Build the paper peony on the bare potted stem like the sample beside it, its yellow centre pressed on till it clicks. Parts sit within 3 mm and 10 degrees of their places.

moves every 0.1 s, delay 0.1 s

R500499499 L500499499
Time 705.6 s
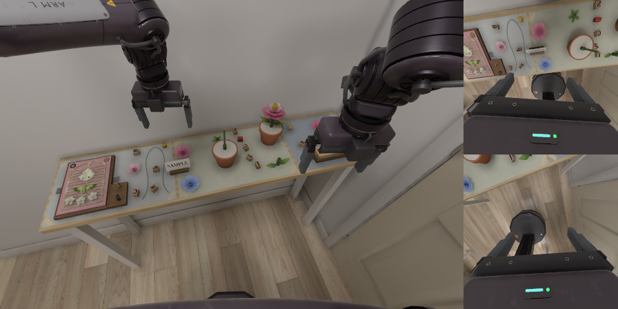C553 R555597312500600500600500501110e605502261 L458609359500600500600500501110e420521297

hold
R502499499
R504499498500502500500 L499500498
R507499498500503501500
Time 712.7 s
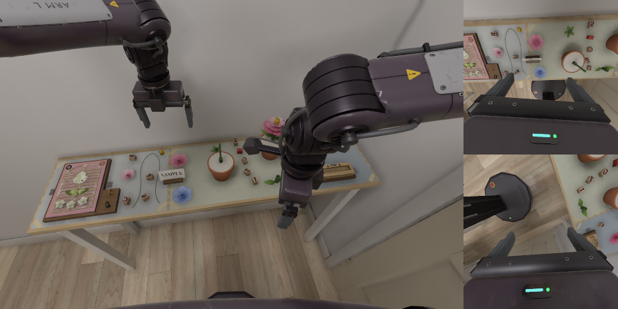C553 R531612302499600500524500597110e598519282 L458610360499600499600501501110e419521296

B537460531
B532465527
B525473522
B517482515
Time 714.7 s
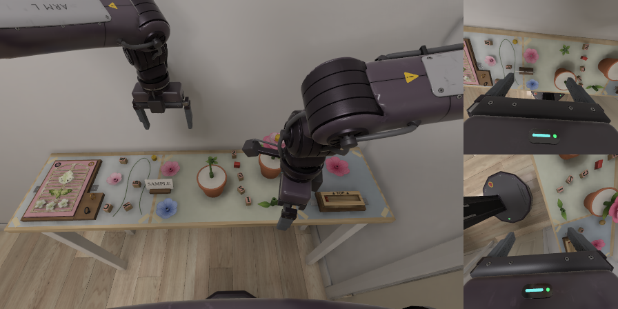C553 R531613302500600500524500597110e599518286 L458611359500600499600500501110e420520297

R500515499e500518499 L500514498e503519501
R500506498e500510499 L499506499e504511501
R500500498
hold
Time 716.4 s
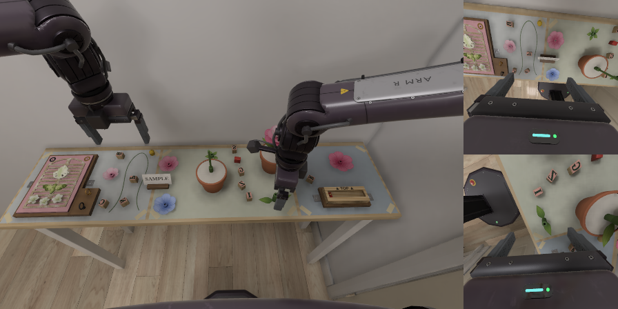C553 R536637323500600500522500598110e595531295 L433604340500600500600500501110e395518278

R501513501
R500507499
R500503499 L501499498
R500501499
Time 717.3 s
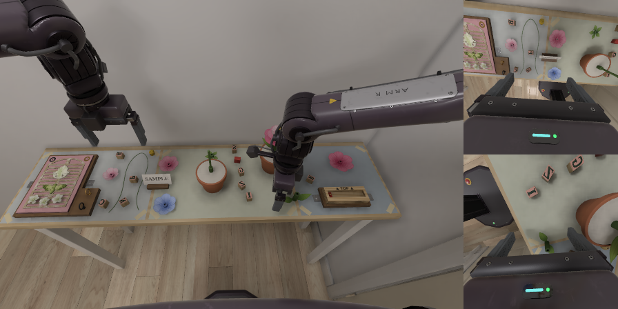C553 R536644325500600499521501598110e593535297 L432604339500600500600500501110e394519277

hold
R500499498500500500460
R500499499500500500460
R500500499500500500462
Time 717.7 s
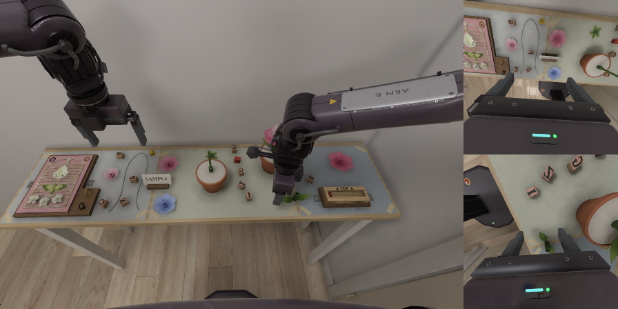C553 R536644325500600500521500598070e593535297 L432604339500600500600500501110e394519277

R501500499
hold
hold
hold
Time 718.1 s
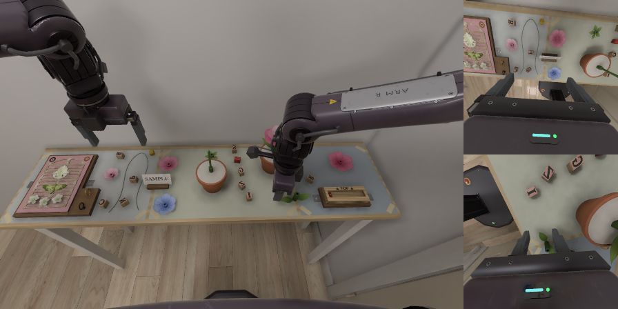C553 R536644325500600500521500598039e593535297 L432604339500600500600500501110e394519277

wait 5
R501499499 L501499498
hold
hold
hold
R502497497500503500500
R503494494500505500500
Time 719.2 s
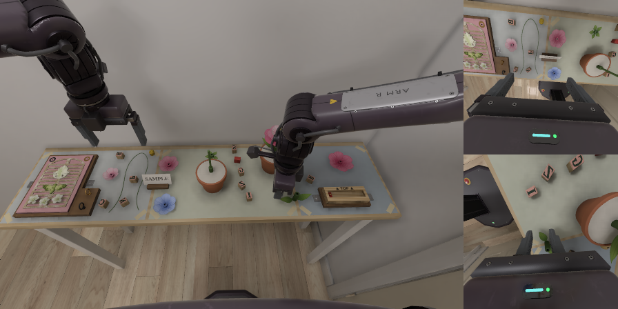C553 R537644325500600500522500598034e594535297 L432604339500600500600500501110e394519277

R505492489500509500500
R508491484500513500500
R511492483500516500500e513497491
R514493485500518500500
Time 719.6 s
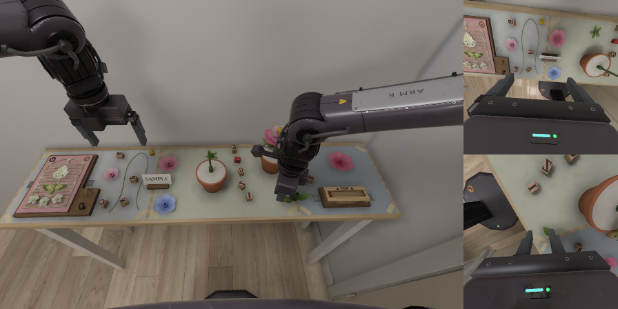C553 R538641321500600500534500594034e597535294 L432604339500600500600500501110e394519277

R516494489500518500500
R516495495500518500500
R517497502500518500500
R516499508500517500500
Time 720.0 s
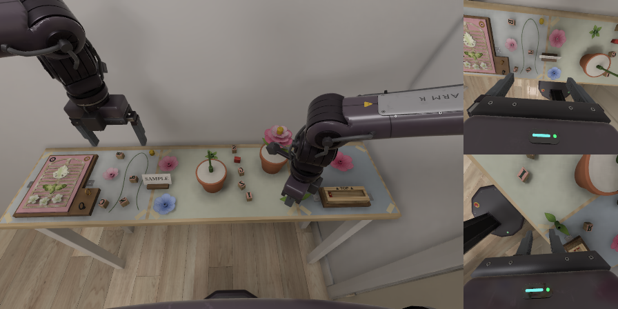C553 R545639317500600500559500581034e604534289 L432604339500600500600500501110e394519277

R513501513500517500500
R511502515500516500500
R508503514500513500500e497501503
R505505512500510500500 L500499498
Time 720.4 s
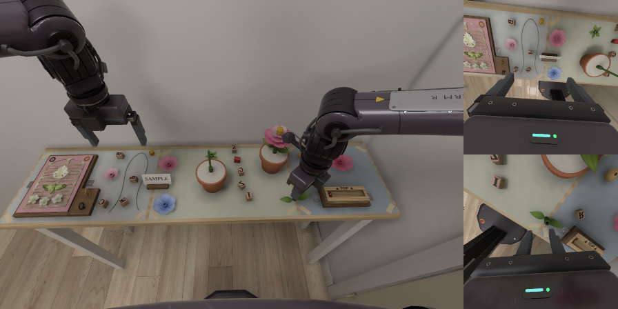C553 R551639322500600500577500563034e607536287 L432604339500600500600500501110e394519277

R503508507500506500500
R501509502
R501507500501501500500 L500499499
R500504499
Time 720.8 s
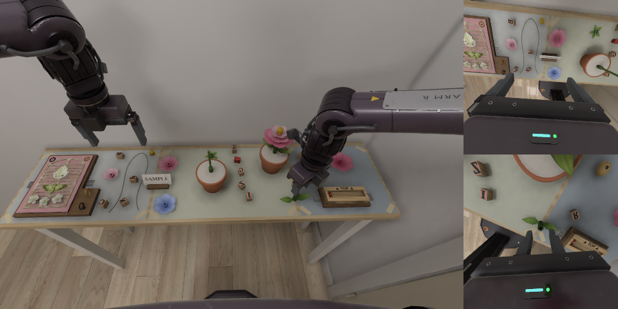C553 R552643326500600499583501555034e606538288 L432604339500600500600500501110e394519277

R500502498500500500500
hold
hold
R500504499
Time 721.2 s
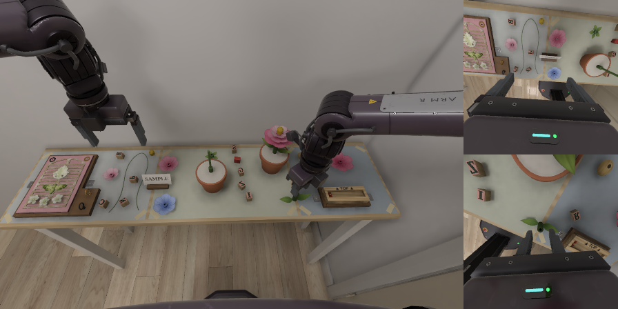C553 R552644326500600500584500555034e606538289 L432604339500600500600500501110e394519277

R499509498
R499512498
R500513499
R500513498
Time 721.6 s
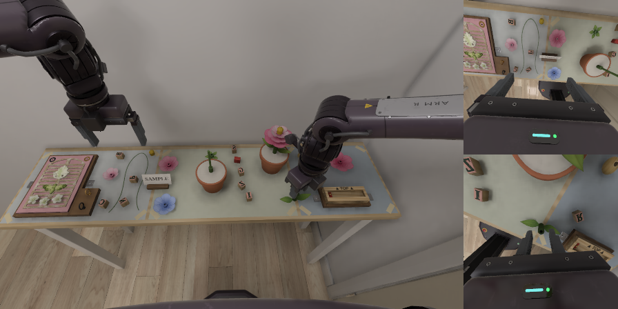C553 R552647325500600500584500555034e605540290 L432604339500600500600500501110e394519277

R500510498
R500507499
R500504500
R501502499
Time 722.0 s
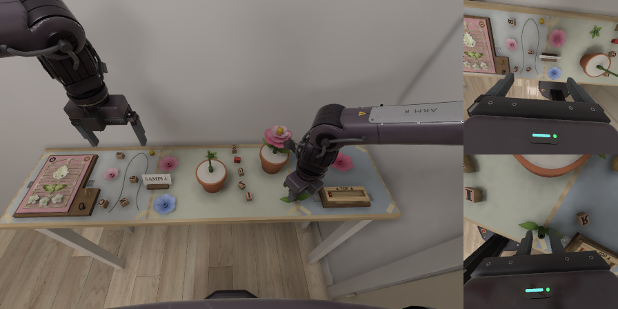C553 R552652325500600500584500555034e605543291 L432604339500600500600500501110e394519277

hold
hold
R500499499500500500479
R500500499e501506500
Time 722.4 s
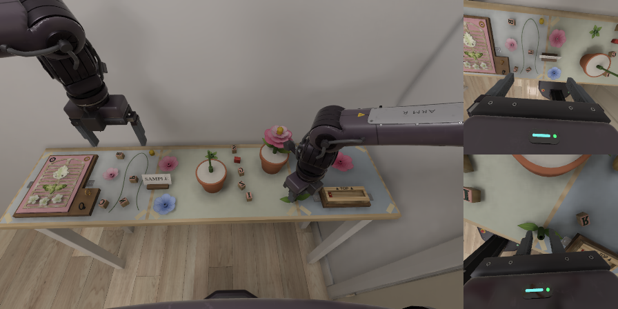C553 R552653325500600500584500555034e605543291 L432604339500600500600500501110e394519277

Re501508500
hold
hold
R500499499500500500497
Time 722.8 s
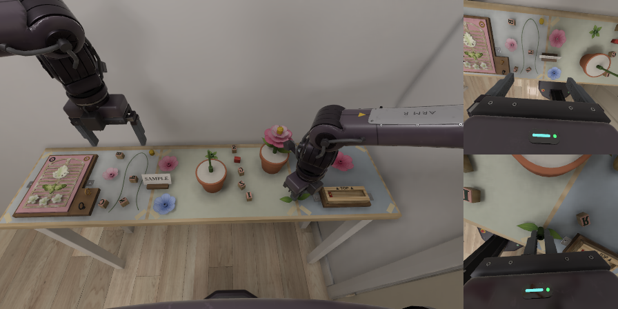C553 R552653325500600500584500555014e605545290 L432604339500600500600500501110e394518277

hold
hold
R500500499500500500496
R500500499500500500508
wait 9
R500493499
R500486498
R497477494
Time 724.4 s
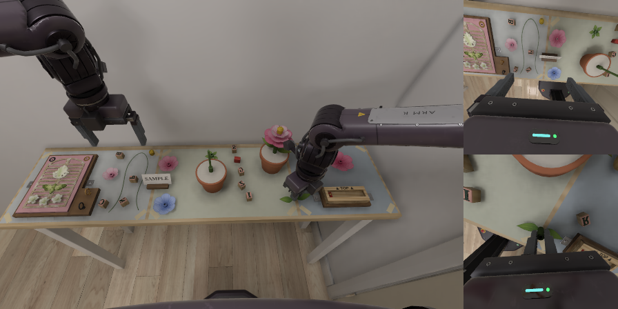C553 R552652325500600500584500555014e605544290 L432604339500600500600500501110e394519277

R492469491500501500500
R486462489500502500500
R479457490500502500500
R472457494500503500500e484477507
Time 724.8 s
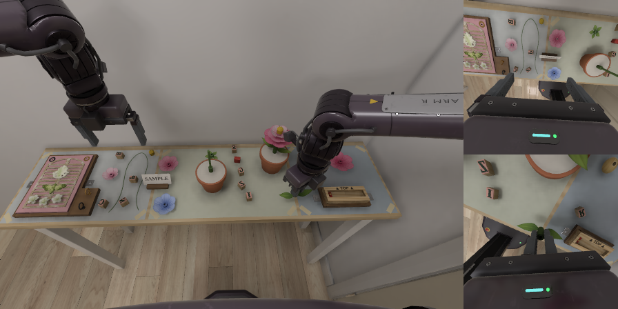C553 R547637322499600500585500553014e606537288 L432604339500600500600500501110e393519277

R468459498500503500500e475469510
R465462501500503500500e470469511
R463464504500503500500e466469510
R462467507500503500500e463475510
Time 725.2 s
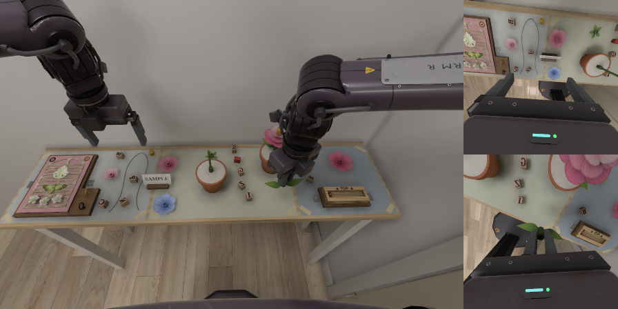C553 R533620322500600500587500549014e594524292 L432604339500600500600500501110e394519277

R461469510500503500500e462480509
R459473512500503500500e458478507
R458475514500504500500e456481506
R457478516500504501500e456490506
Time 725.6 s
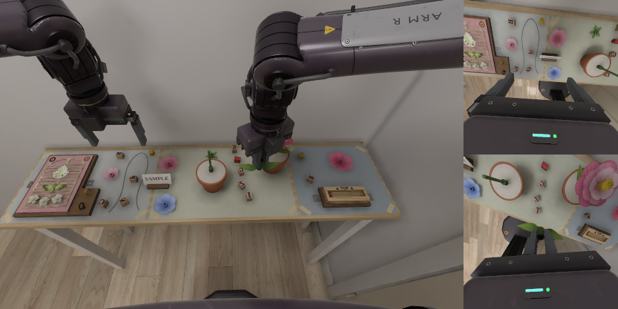C553 R517608326500600500589500546014e581516295 L432604339500600500600500501110e394519277

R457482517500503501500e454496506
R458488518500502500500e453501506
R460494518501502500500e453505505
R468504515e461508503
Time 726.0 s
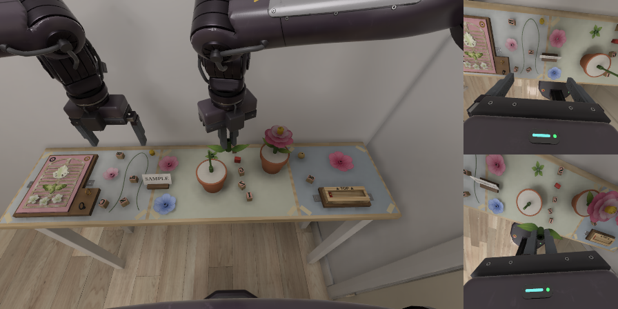C553 R498600335500600499591500541014e561513298 L432604339500600500600500501110e394519277

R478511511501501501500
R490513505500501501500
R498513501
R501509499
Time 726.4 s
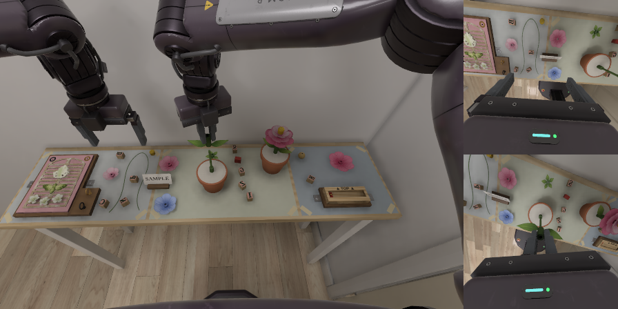C553 R488604340500600500592500539014e550517299 L433604339500600500600500501110e395518277

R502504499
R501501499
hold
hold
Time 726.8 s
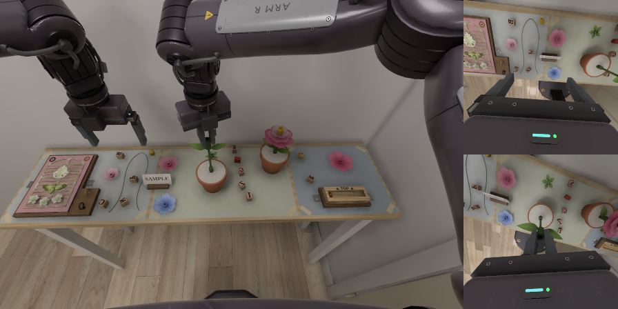C553 R487606340500600500592500539014e549518300 L433604339500600500600500501110e394518277

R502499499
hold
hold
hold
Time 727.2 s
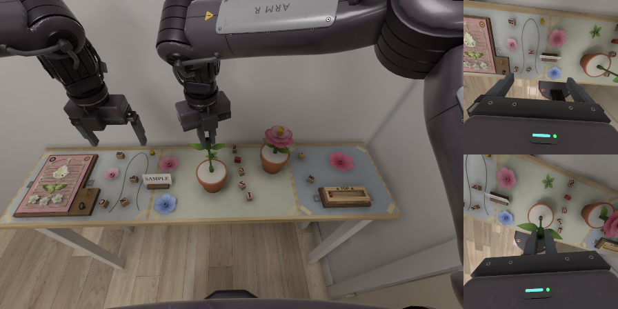C553 R487606340500600500592500539014e549518300 L433604339500600500600500501110e394518277

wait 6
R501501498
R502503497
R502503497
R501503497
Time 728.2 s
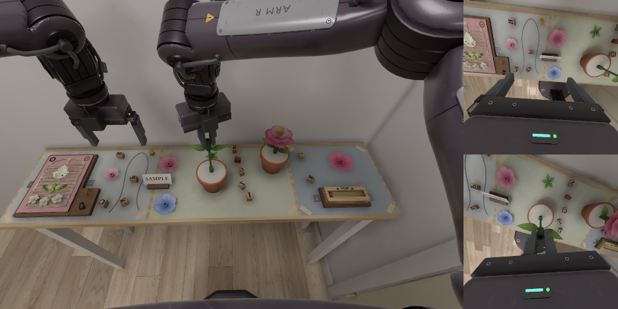C553 R488608340500600500592500539014e550519300 L433604339500600500600500501110e394519277

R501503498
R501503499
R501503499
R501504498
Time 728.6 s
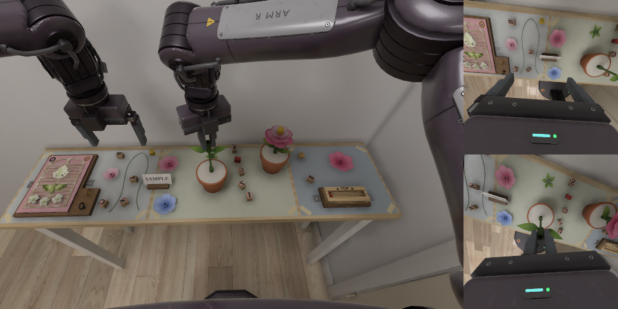C553 R488609340500600500592500539014e550520301 L433604339500600500600500501110e394518277

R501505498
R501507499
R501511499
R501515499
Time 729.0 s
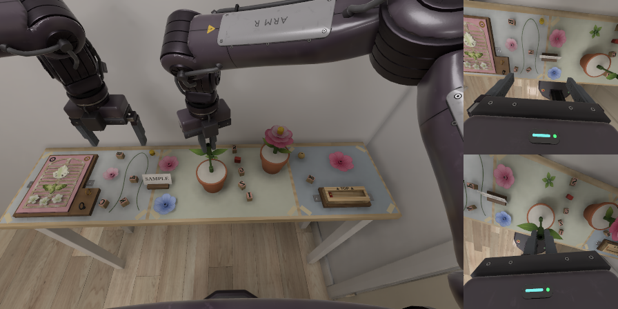C553 R487612340500600500592500539014e550521301 L433604339500600500600500501110e394518277

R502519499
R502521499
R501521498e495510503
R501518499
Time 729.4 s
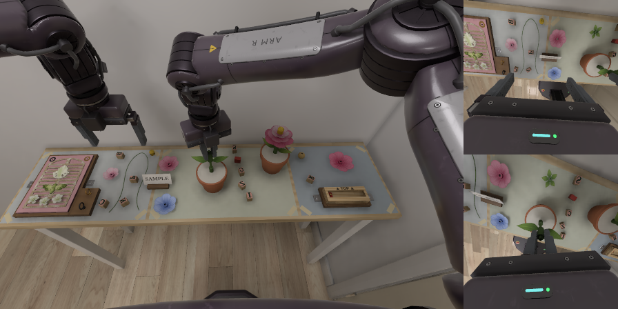C553 R488621340500600500592500539014e549526303 L433604339500600500600500501110e394519277

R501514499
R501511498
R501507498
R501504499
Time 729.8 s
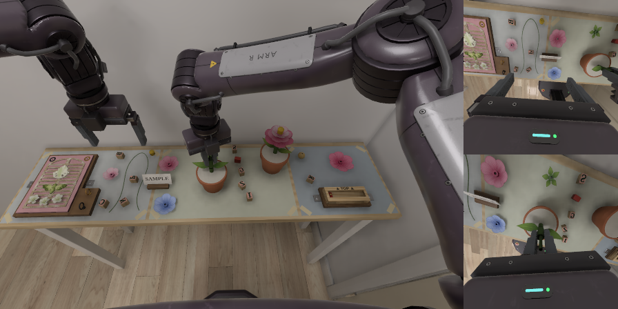C553 R488627339500600500592500539014e548529304 L433604339500600500600500501110e394518277

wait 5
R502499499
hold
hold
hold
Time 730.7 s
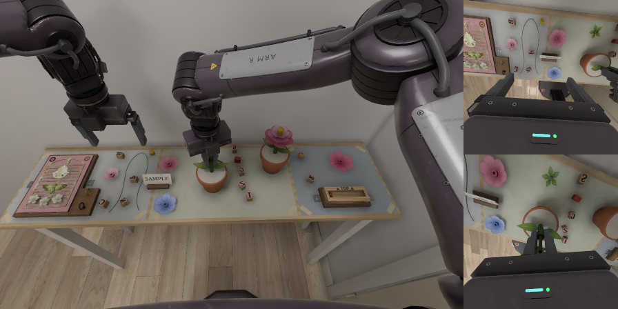C553 R488628340500600500592500539014e548530304 L433604339500600500600500501110e394518277

R501499498500500500516
hold
hold
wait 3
R501496499
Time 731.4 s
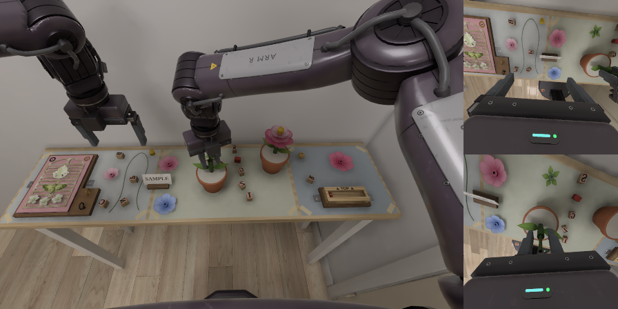C553 R488628339500600500592500539030e548530304 L433604339500600500600500501110e394518277

R501490499
R501481499 L504500500
R502471499 L508503503
R503468499500500500494 L516509508500499500500
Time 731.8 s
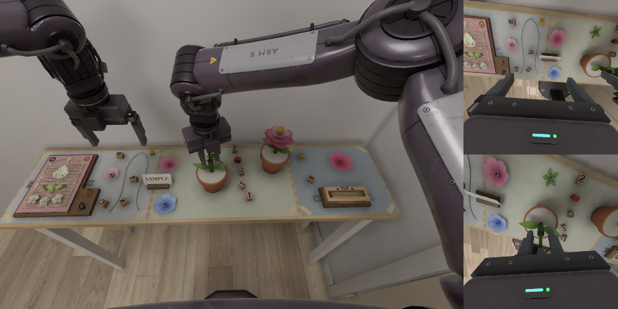C553 R488623340500600500592500539030e549527304 L433604339500600500600500501110e395519277

R502472499 L525515513500498500500
R509479498500501500500e505487495 L533521518500497500500
R521486496500502500500 L537525521500496500500
R534492495500503500500 L539527521500496500500
